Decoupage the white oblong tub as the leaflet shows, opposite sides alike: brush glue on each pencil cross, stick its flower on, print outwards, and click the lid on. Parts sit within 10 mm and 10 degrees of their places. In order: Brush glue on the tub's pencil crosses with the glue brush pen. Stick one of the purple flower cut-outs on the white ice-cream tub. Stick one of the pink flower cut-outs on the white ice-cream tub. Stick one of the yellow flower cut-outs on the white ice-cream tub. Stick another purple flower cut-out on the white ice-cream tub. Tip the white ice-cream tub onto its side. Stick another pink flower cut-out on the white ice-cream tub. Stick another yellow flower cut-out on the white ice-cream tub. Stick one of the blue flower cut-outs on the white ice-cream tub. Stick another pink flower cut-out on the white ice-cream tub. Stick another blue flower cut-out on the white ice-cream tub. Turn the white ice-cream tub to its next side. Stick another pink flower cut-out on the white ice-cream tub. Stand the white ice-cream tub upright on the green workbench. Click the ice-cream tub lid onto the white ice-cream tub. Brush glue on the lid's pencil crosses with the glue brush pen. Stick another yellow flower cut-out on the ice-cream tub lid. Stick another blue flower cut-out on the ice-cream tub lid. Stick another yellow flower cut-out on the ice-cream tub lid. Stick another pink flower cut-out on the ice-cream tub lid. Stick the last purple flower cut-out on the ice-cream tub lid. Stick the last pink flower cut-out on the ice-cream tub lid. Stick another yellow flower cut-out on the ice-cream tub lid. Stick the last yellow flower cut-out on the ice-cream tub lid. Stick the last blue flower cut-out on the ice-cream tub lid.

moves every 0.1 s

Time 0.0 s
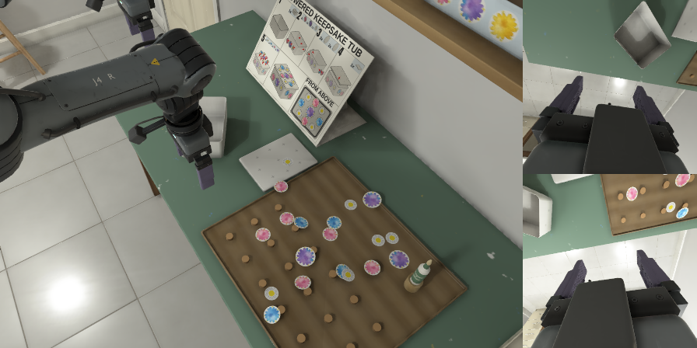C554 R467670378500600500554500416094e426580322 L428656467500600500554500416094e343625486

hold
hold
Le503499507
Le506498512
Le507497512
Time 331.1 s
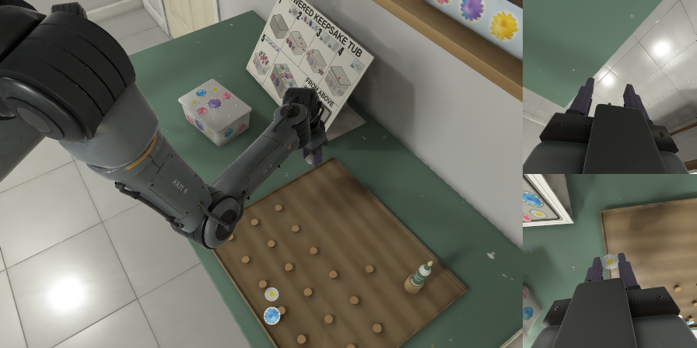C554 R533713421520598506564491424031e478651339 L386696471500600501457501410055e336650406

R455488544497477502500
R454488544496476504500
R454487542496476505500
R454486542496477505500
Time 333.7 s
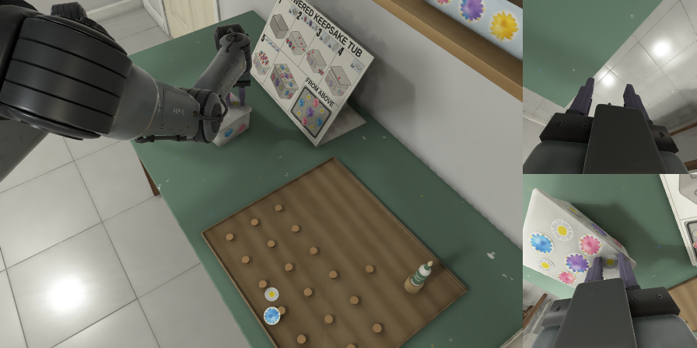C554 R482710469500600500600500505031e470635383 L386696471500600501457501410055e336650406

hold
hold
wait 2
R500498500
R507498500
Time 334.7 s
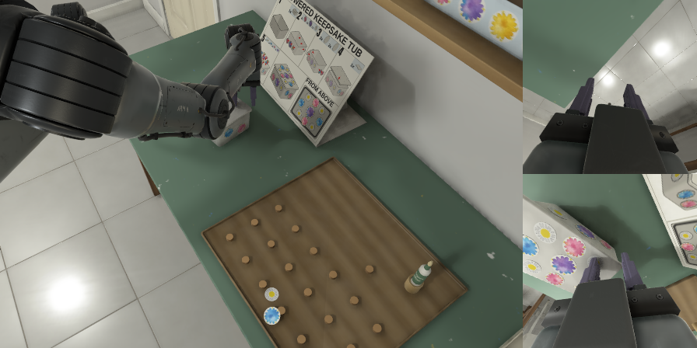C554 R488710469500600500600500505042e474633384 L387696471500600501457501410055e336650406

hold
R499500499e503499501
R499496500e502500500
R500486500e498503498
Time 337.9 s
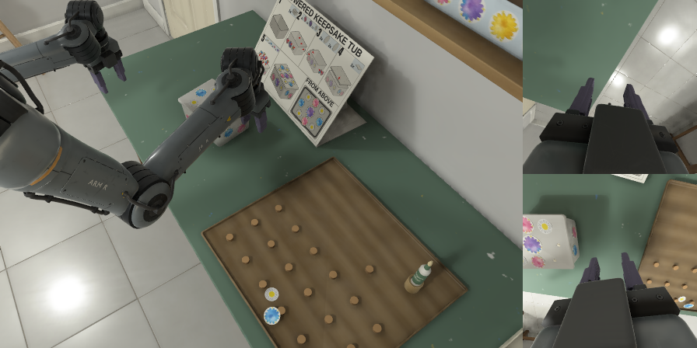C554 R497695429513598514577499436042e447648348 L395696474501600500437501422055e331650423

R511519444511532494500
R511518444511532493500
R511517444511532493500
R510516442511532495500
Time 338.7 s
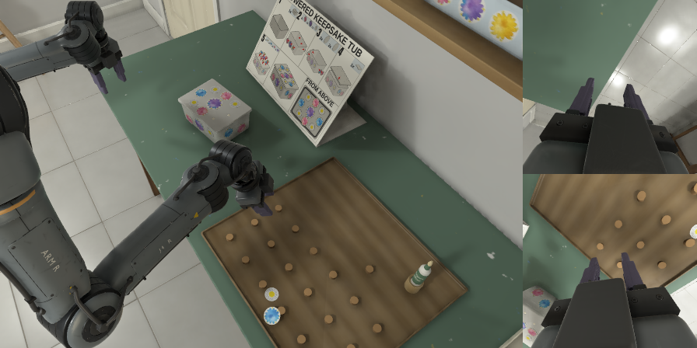C554 R505708380533593512493515401042e435651299 L395696473500600500437501422055e331650423

R503512440501533514500
R502511439501533514500
R503510439501532514500
R502511440501532514500
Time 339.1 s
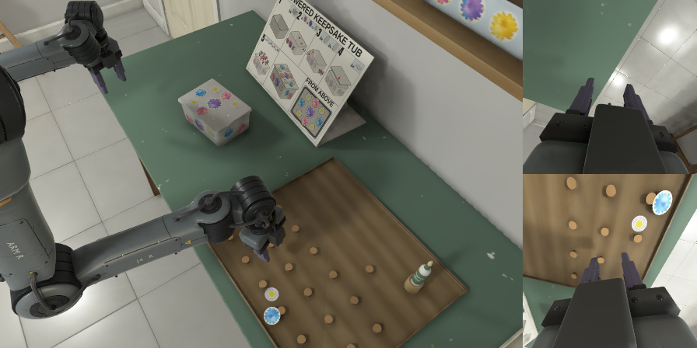C554 R507713353516599502443511419042e417653311 L395696473500600500437501422055e331650423

R501512444501531513500
R500516458501523510500
R499519474500514507500
R499513489500507504500
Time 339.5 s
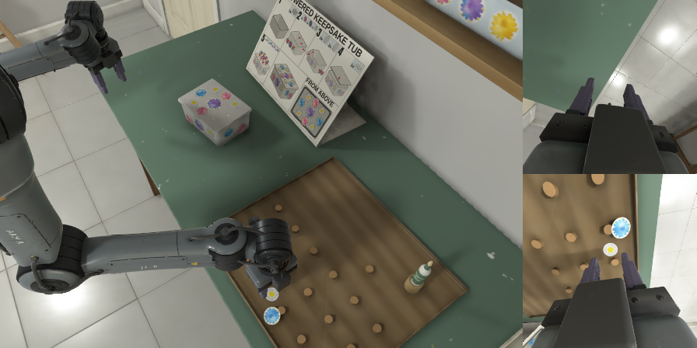C554 R507719333501600500417501445042e417654320 L395696473501600501437501422055e331650423

hold
hold
hold
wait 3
R501500500
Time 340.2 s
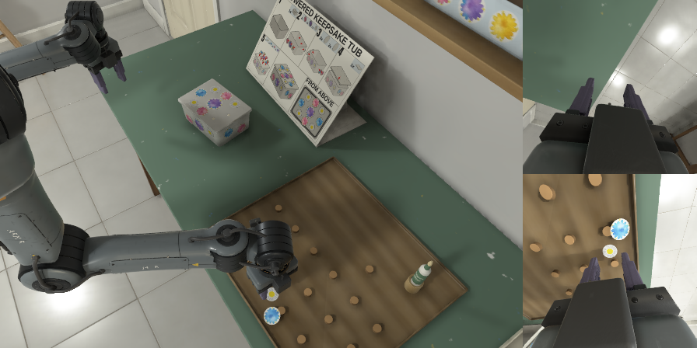C554 R507720333500600500416500446042e418654321 L395696474500600500437501422055e331650423

hold
hold
hold
R499505508498499500500
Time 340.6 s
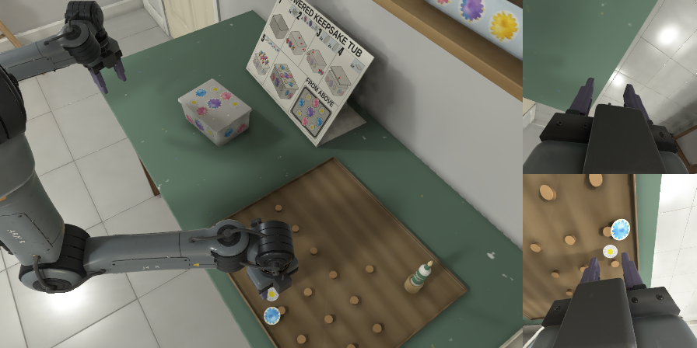C554 R507721333500600500416500446042e418654321 L395696473500600500437501422055e331650423

R498511513496498500500
R499516501499499500500
R501519489502501500500
R501518491502501500500
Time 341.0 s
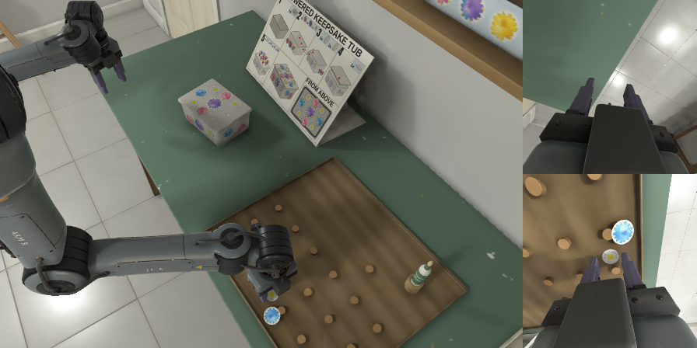C554 R507727333500600499416499446042e420654320 L395696473500600500437501422055e331650423

R500515497
R500508500
hold
hold
R500503500500501500486
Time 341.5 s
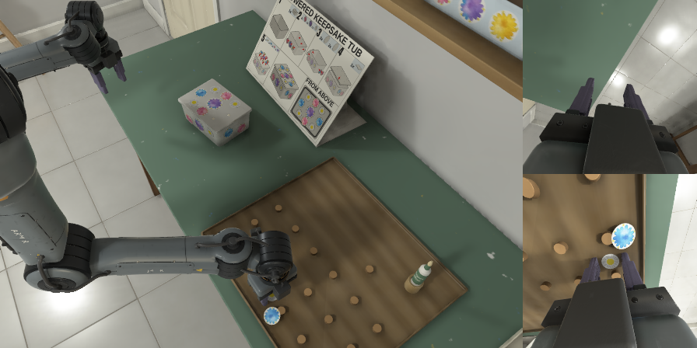C554 R507730333500600500416500446042e420654321 L395696473500600500437501422055e331650423

hold
hold
hold
hold
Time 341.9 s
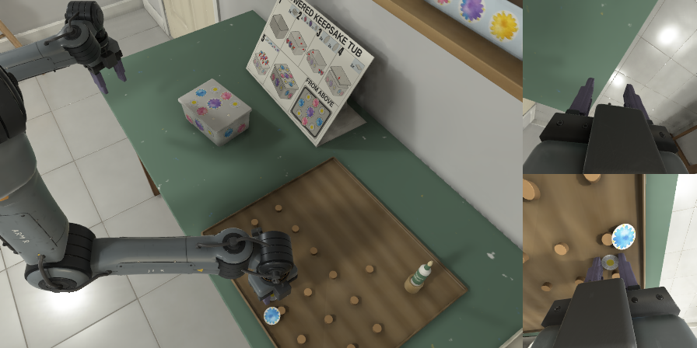C554 R507730332500600500416500446031e420654321 L395696473500600500437501422055e331650423

hold
hold
hold
R499492500
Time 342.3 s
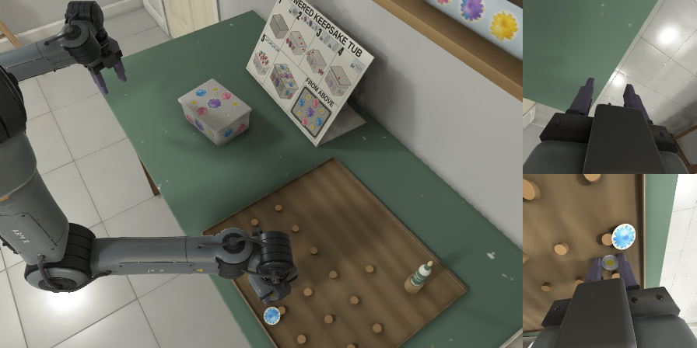C554 R507730332500600500416500446031e420654321 L395696473500600500437501422055e331650423

R498482503500499500500
R494475516500496500500
R489474531500492501500
R483478546500489501500
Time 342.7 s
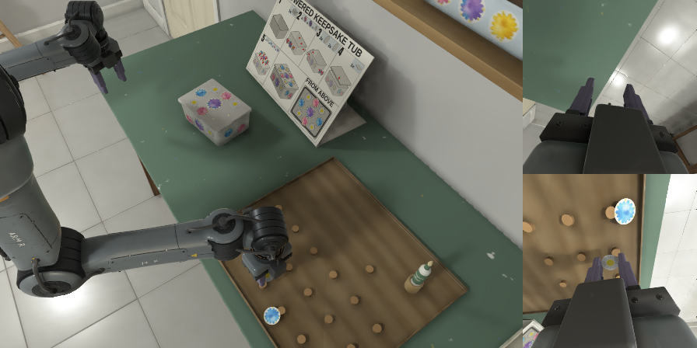C554 R504719342500600500421500439031e417654319 L395696474500600500437501422055e331650423

R480483554500487501500
R478485558500486501500
R479485559501486501500
R479486559501486502500
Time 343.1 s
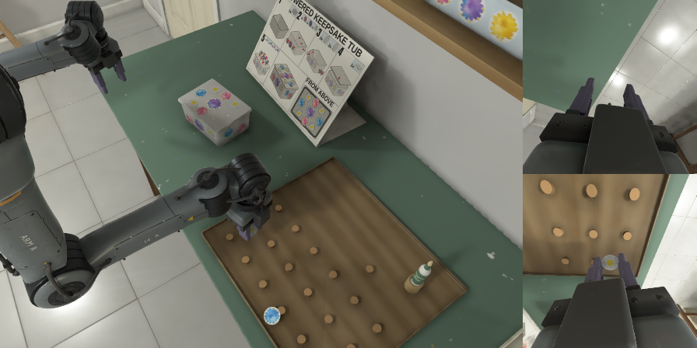C554 R494713368499600499436499424031e420654316 L395696473500600500437501422055e331650423

R480487559500486502500
R480487559500486501500
R480487560501487501500
R481488560501488501500
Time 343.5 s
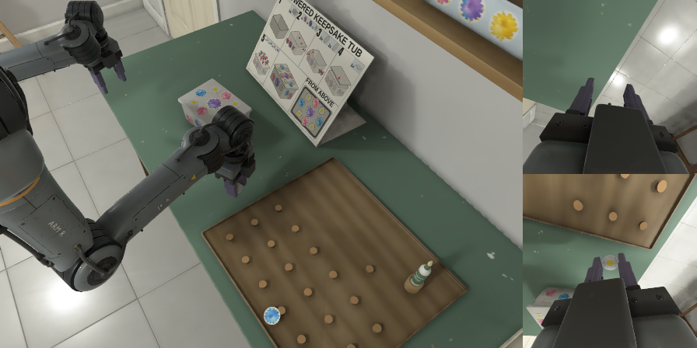C554 R486708391497600499451498413031e429655323 L395696473500600501437501422055e331650423

R481489561501489500500
R481489560501490499500
R481490560501490499500
R482490560501489500500
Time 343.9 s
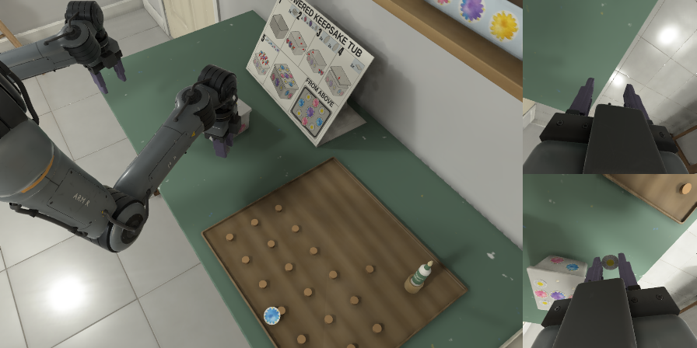C554 R476702422499600499468499405031e437652338 L395696473500600501437501422055e331650423

R483490560501489500500
R482490560501490499500
R483492558501490499500
R486498548501492500500
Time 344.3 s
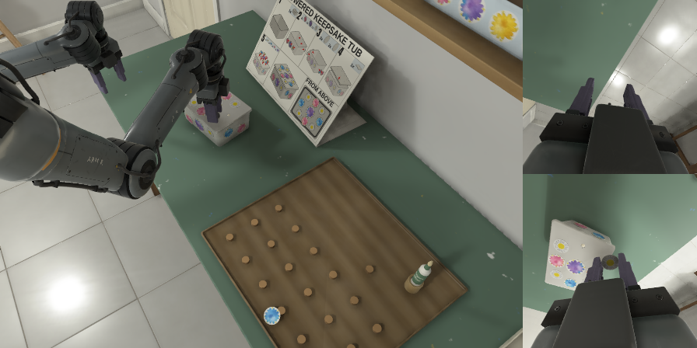C554 R469699448500600499483499401031e441645360 L395696474500600501437501422055e331650423

R490504534501494500500
R494505517
hold
hold
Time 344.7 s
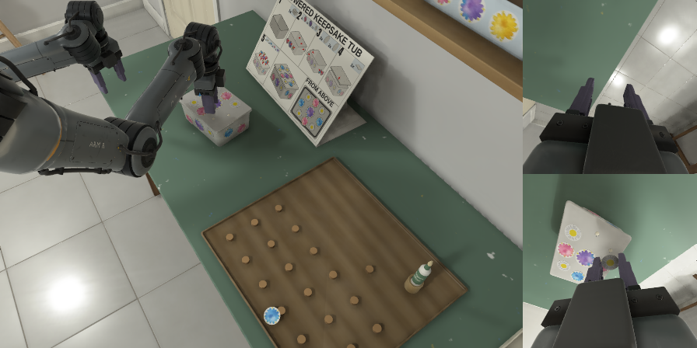C554 R467700455500600500487500401031e441640368 L395696474500600501437501422055e331650423

hold
hold
hold
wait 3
R500514500
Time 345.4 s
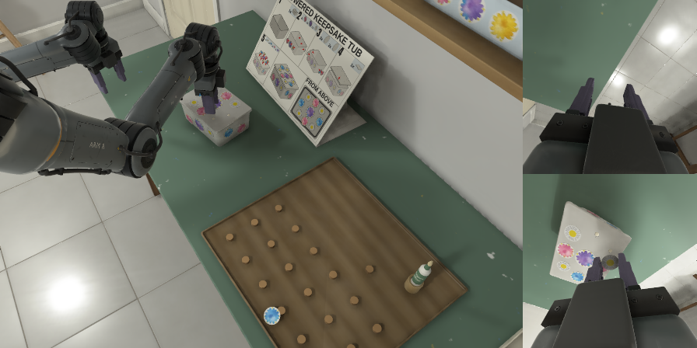C554 R467701454500600500487500401031e441640368 L395696474500600500437501422055e331650423

R500526499
R499523499e504499500
R500516500e504499500
R501508501
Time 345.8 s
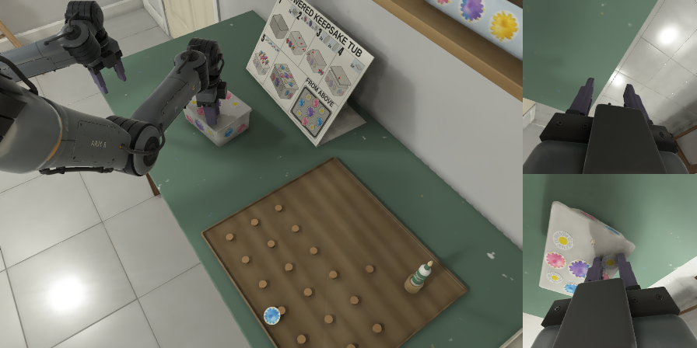C554 R467710454500600500487500401031e442639368 L395696473500600500437501422055e331650423

R500502501
hold
hold
R500500500500500500517
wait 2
